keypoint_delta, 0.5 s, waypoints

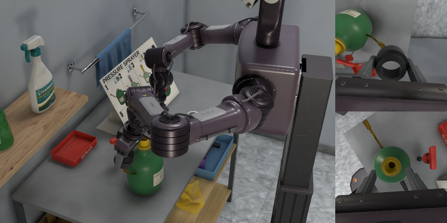R -67 1192 1483, -25 94 -21, -64 0 77, 66. L -135 1167 1312, -26 96 14, -48 0 -88, 66. Base. Camera 2220, 0 60 80, 100 -1 0

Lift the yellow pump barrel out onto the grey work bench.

R490529490500501503502500505 L499500501506501507496501490 B500500500
